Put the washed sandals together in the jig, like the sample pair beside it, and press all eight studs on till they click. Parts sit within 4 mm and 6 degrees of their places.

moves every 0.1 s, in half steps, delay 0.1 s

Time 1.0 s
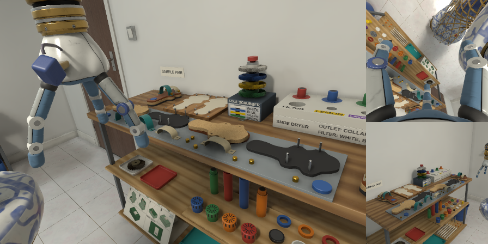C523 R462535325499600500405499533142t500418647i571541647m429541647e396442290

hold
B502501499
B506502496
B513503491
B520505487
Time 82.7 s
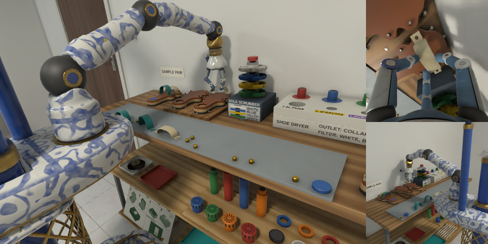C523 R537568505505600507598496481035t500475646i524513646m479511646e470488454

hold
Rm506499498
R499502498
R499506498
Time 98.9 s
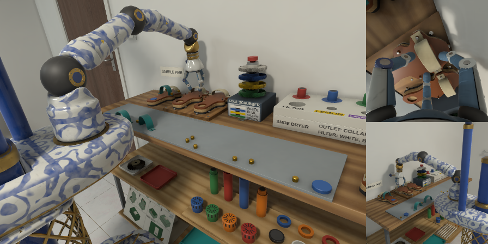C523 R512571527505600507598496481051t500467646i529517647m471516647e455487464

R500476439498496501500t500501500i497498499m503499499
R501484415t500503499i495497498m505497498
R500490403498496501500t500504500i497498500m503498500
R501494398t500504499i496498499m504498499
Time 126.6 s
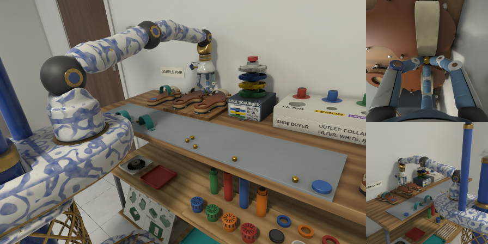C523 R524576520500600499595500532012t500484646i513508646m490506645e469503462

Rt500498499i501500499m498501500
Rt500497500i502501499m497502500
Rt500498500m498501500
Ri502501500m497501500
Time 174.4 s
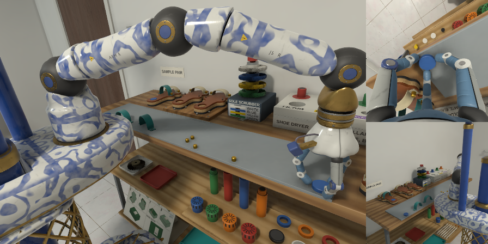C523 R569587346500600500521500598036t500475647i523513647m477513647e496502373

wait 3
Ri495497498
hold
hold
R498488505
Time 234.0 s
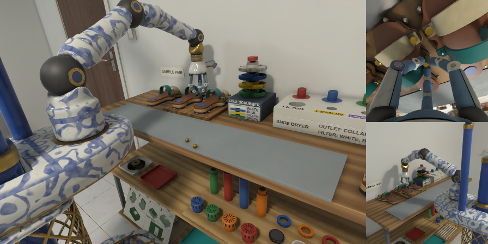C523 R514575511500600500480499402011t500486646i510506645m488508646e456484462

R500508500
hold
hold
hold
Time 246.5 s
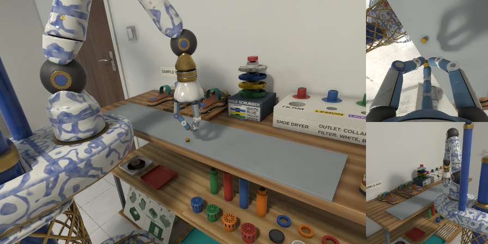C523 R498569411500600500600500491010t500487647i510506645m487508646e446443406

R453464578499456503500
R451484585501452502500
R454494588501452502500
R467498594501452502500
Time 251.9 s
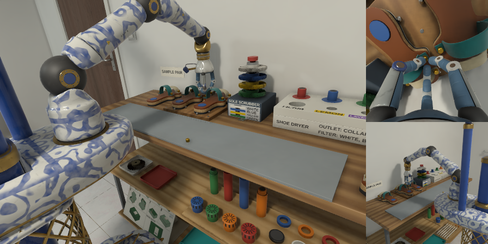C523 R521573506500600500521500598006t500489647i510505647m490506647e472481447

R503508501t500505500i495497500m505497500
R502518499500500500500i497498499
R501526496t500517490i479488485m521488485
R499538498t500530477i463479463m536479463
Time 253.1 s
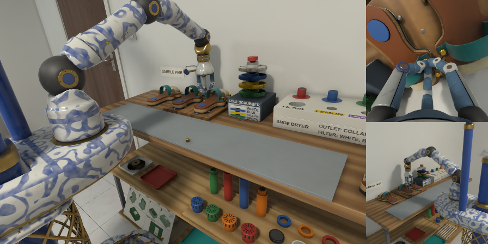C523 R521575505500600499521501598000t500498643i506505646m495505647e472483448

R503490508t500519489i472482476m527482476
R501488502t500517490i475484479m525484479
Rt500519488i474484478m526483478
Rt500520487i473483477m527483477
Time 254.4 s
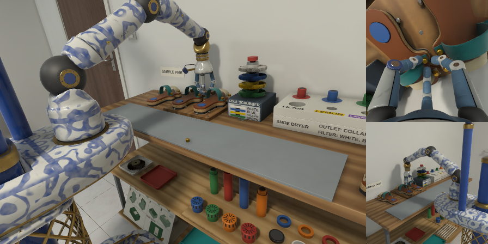C523 R520574506500600499521501598023t500480646i516510647m483510647e472482448

R500518500i500499499m500500499
R500512500
Ri501500500m500499500
hold
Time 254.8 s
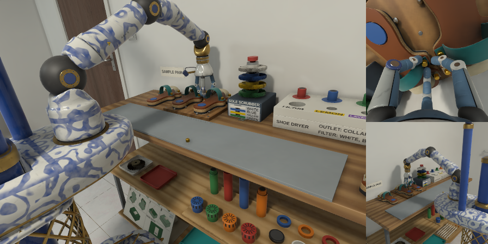C523 R520577506500600499522500598022t500480646i515510645m483510647e472483448

Ri503500501
Rt500502500i501499501m502499500
Rt500504500i498498501m505498500
R499502498500500500500t500504500
Rt500504500i497497501m505497500
R500500500t500504500i497497500
Rt500502499i498498499m504497498
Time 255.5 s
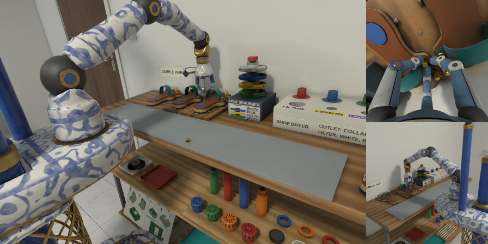C523 R520577506500600500522500598014t500484647i512507647m487508647e472483448

Ri499499498
R500498500
R499494498
R499490498
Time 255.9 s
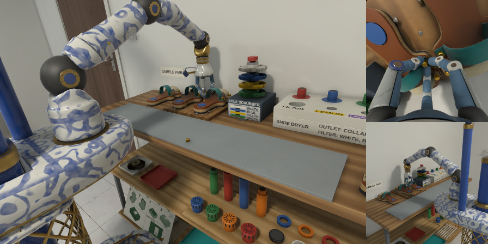C523 R520577506500600499522500598012t500484646i510506645m487508647e472482448

R500488500
R500492500t500502499i499500500
Rm502499499
hold
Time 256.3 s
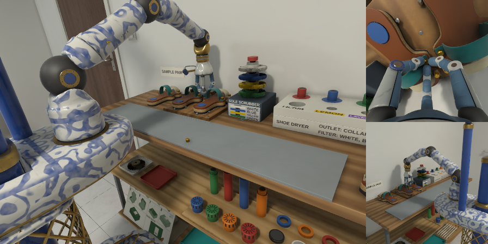C523 R520575505500600500522500598008t500486645i510506645m491505645e472482448

Rt500500501i502501502m499500501
Rt500499501i501501501m500500501
Rt500501500i499499500m502499500
R500496500
R499484498t500499500i501500500m499500500
R496470495t500494500i506503500m494503500
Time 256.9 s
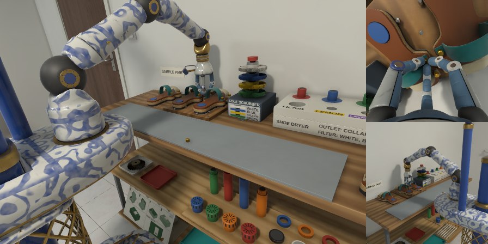C523 R520573505500600499522500598007t500487646i510506646m491505646e472481447

R486458477500502500500t500492501i508505501m490506501
R475452458500504500500i507504501
R463460435500504500500e474428448
R453474419498506501500e468426439
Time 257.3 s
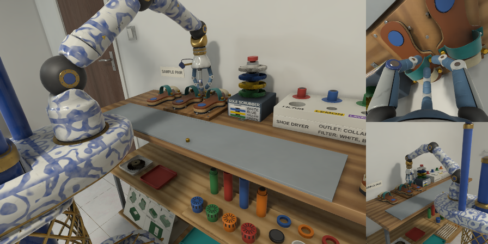C523 R516565499501600500523500597024t500479647i517510646m483510647e468473443

R448486410499506503500t500499500
R447494408499506503500
R449500407498506501500
R453500406498508501500
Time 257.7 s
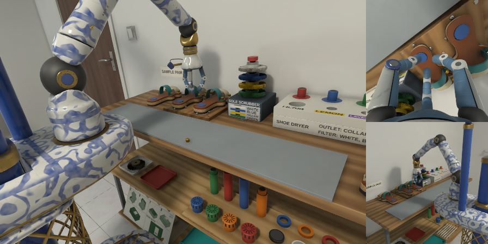C523 R503563476501600500528500596027t500478647i518511647m481511647e458454427

R457500405499508503500
R460500402499508503500
R466500400498508501500
R472498400498508501500
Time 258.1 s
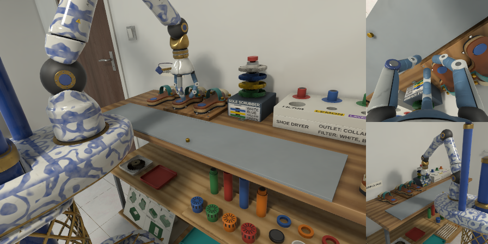C523 R495563455501600500534500594027t500478647i518511647m481511647e448446415

R482498398499508503500
R491502395499508503500
R501508398498510501500
R507516404498510501500
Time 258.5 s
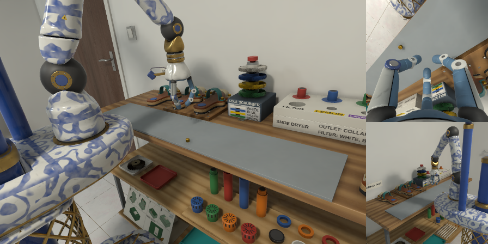C523 R492563432500600501541499591027t500478647i518511647m481511647e442442407

R510534418498508501500
R507552434498506501500
R505562458498504501500
R502564476
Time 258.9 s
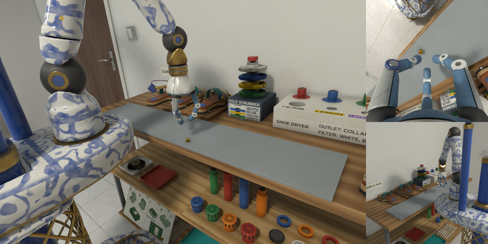C523 R494574418499600500545500589027t500478647i518511647m481511647e450444404

R502552489
R501536496
R499518498
hold
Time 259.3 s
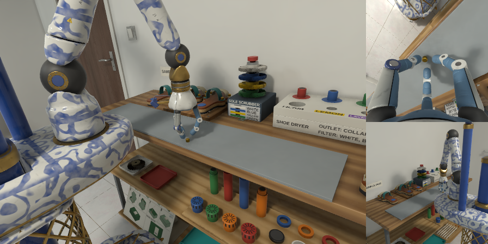C523 R494582416499600500545501589027t500478647i518511647m481511647e457448406

hold
hold
R501510502
R501520502
R500520500
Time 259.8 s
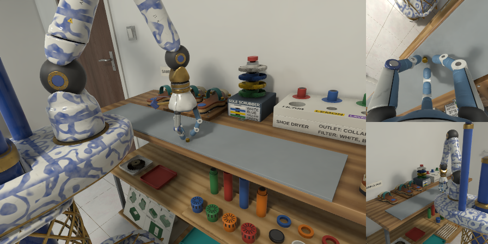C523 R494584416499600500545501589027t500478647i518511647m481511647e459449406

R500516500
R500510500
hold
hold
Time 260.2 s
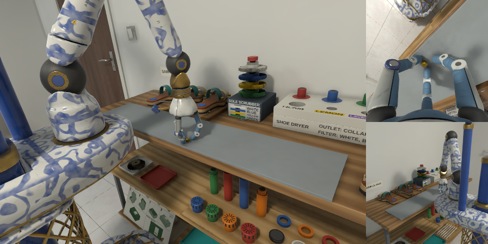C523 R494587416499600500545500589027t500478647i518510647m482511647e461451407

Rt500503500i498499500m502498500
Rt500505500i496498500m504497500
Rt500505500
Rt500505500i496498500m505498500
Rt500505500i496497500m505498500
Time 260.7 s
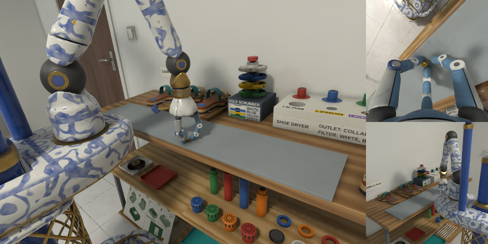C523 R494587416500600500545500589018t500483647i515509647m485508647e461451407

Rt500504500i496497500m504498500
Rt500502499i497498498m503498498
hold
hold
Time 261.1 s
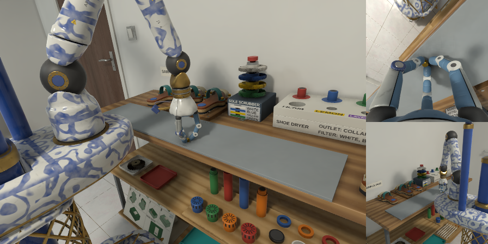C523 R494587416500600500545500589012t500486647i511506646m487508647e461451407

Rm502497499
hold
hold
R500486500
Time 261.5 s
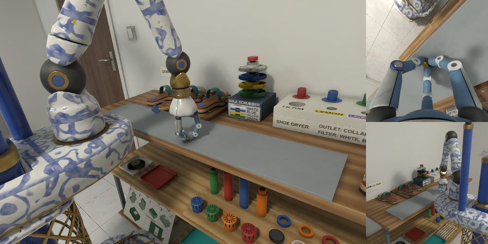C523 R494587416499600500545501589012t500485646i511506645m488508647e461451407

R500468500
R498446505
R496432514
R494424532500498500500
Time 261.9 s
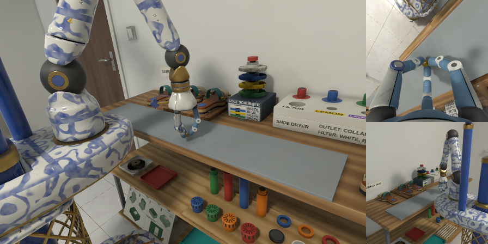C523 R494578417500600500545500589012t500485647i511506645m488508647e451445405

R492422551
R489438572500496500500
R486460587500494500500m501496498
R483480599501494502500
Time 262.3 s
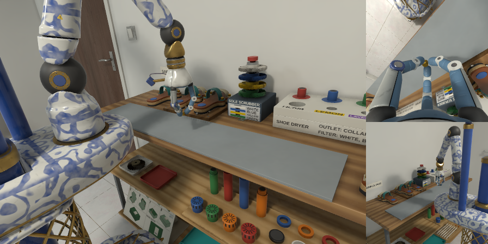C523 R492563430500600499543500590012t500485647i511506645m488508647e441442407

R482494601501496502500
R484500601501496502500
R484500601502494499500
R486500600502494499500
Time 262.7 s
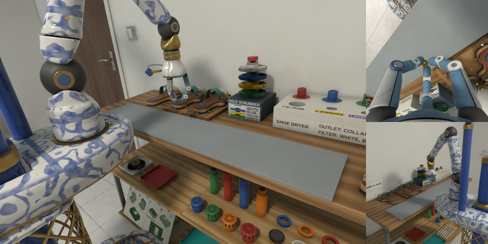C523 R488562452500600499540501592012t500485647i511506645m487507646e444444415

R488500599503494501500
R490502601503494501500
R492500600502494499500
R495500601502494499500
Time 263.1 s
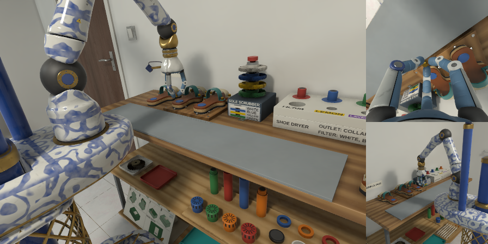C523 R486562472499600499536501593012t500485647i511506645m487507646e448447423

R499500602502494499500
R505500602502492499500
R509500600502492499500m501498499
R519502597502492499500
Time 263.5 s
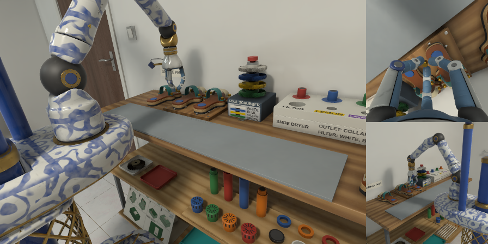C523 R486562497500600499530501595012t500485647i511506645m487507646e453458439

R526504595502490499500
R531510591502490499500t500503498m502497499
R533518584502492499500
R527532567502494499500
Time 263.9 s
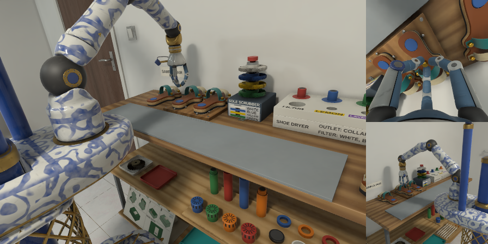C523 R491563518499600499524501597012t500486646i511506645m486507646e459473452

R521544548501496497500
R514542527
R508532510502498499500
R503516501
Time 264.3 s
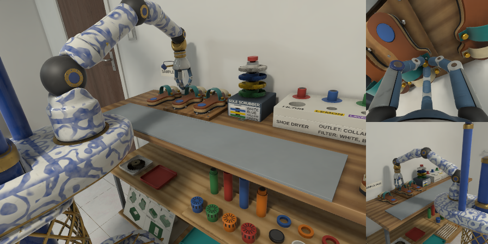C523 R495572527500600498521502598012t500486646i511506645m486508646e461484459

hold
hold
Rt500502500m504497499
hold
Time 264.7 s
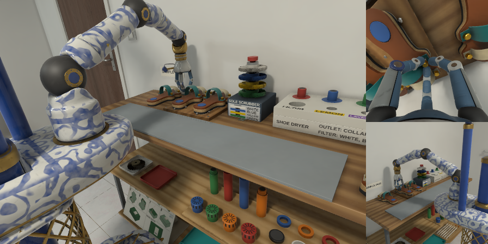C523 R495573527500600499521501598012t500486646i511506645m486508646e461484459

hold
R498506501
R498510501
R500514500
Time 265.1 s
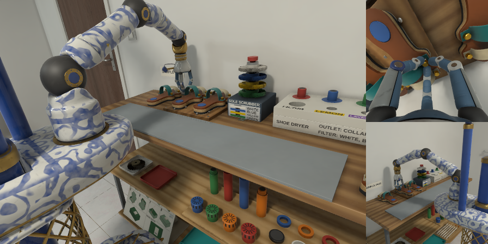C523 R495574527500600499521501598011t500485647i511506645m487508647e461485459

R500514500
R500508500
hold
hold
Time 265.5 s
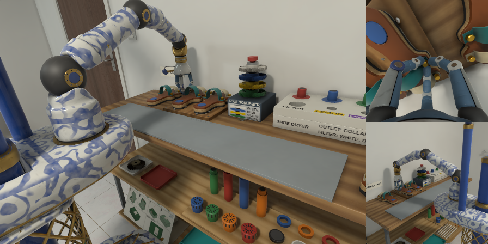C523 R495576527500600499521501598011t500485647i511506645m487508647e461485459

Rt500501499m501498499
Rt500499500m500499500
Ri501501500m499501500
Rt500499500i502501500m498501500
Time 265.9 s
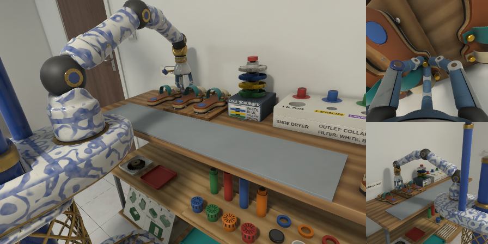C523 R495576527500600499521501598013t500484647i511506645m487508647e461485459

Rt500498500i503502500m498501500
Rt500497500i503502500m497501500
Ri501501500
hold
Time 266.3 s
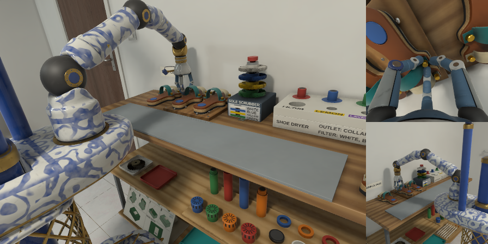C523 R495576527500600499521501598019t500481647i513508645m484509647e461485459

Rt500499500m499501500
hold
Rt500499500
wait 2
R500488500t500504500i499500502m505497500
R500476500
R503480501t500505500i498499501
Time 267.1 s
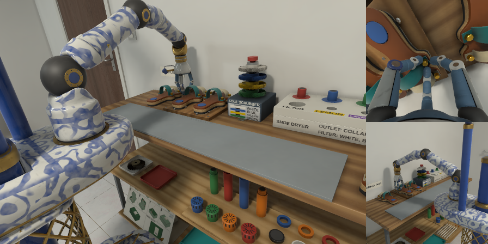C523 R495575527500600499521501598017t500483646i513508646m485509647e461485459

R503490503t500505500i496498500m505497499
R505496502t500505500i496497500m505497500
R505498502t500505500i496497500
R504502501t500505500i496497500m504497500
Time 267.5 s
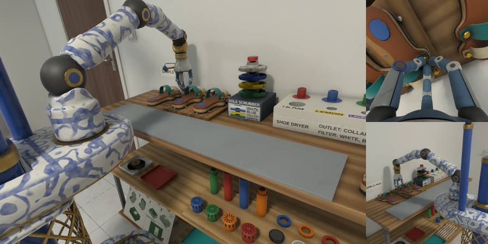C523 R496573528500600499521501598004t500490646i509505647m491505647e461485459

R503508501t500505500i496498500m505497500
R500518500t500505500i496498500
R499528498t500503498i496498497m505497497
R499538498t500516491i479488485m521487484
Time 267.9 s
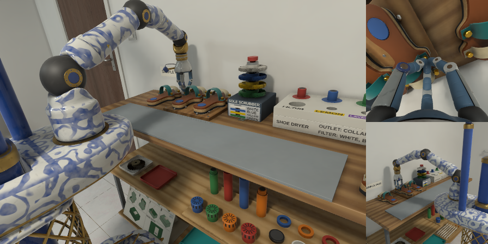C523 R496574527500600499521501598000t500494646i507505648m494505648e462486460

R500546500500500500500t500528480i465479466m536478464
R501544502t500536470i457474447m543474445
R501544504
Rt500534470i457474446m543473444
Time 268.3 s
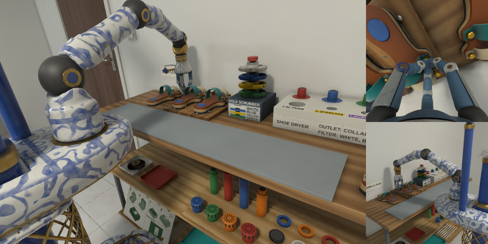C523 R496575527501600500521500598000t500498643i506505646m495505647e462485459

R501540502
R501528504
R500514506
R500500506
R502490506
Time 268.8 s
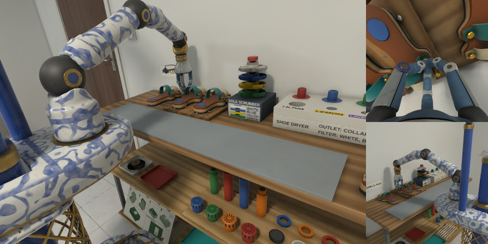C523 R496575527500600499521500598000t500498643i505505646m495505647e462486459

R501486502
hold
hold
hold
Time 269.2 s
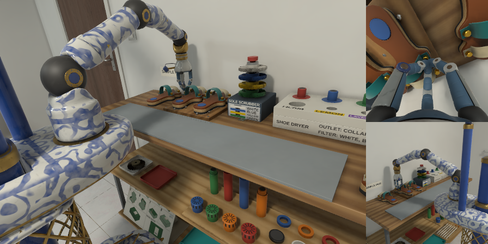C523 R496573528500600499521501598000t500498643i505505646m496505647e461485459

R498500501t500533471i458474447m542473445
R496500499t500523481i466479464m534478462
R494500500t500502496i489492489m511491488
R494500500t500485503i509503500m490503499
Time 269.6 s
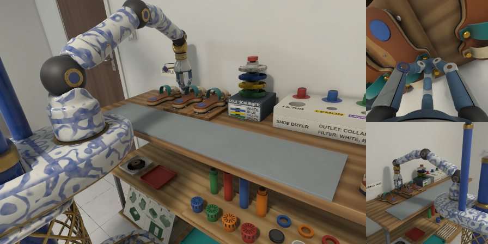C523 R495573528500600499521501598000t500496643i506504646m495504646e461485459

R496506501t500485503i511506501m488505500
R498510501i510506502
R498516501
R499518498
